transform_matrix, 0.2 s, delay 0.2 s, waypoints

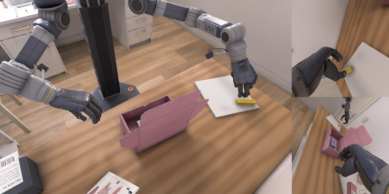R 572 -220 153, 22 12 -97, 27 95 18, 26, tips 15 26 124, 22 67 125, 5 67 125, -13 68 121, -28 70 109. L 690 390 105, 16 34 -92, -92 39 -2, 39, tips 15 -20 124, 24 -74 125, 6 -75 125, -10 -40 66, -21 -39 60. Base. Camera 930 -204 639, -55 31 -77, 46 89 2
right matrix: -0.939 0.268 0.217 0.572 0.299 0.947 0.122 -0.220 -0.173 0.179 -0.969 0.153; gripper: 0.026; thumb: 0.015 0.026 0.124; index: 0.022 0.067 0.125; middle: 0.005 0.067 0.125; ring: -0.013 0.068 0.121; little: -0.028 0.070 0.109
left matrix: -0.358 -0.920 0.162 0.690 -0.853 0.393 0.344 0.390 -0.380 -0.015 -0.925 0.105; gripper: 0.039; thumb: 0.015 -0.020 0.124; index: 0.024 -0.074 0.125; middle: 0.006 -0.075 0.125; ring: -0.010 -0.040 0.066; little: -0.021 -0.039 0.060
base: 0.000 0.000 0.000

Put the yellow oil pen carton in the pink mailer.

right matrix: -0.935 0.283 0.212 0.572 0.312 0.943 0.117 -0.220 -0.167 0.175 -0.970 0.153; middle: 0.005 0.066 0.125; ring: -0.013 0.068 0.122
left matrix: -0.415 -0.885 0.213 0.721 -0.790 0.466 0.399 0.455 -0.452 -0.002 -0.892 0.093; gripper: 0.040; thumb: 0.015 -0.019 0.124
